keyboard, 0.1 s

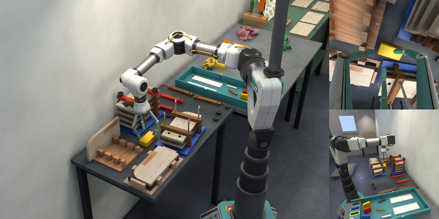R -97 1352 1738, 9 100 1, 69 -8 72, 68, tips 0 -40 199, 35 20 199, -35 21 200. Base. Camera 1437, 0 57 82, 100 0 0

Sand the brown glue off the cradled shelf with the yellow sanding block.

> f2 w1 k1 q1
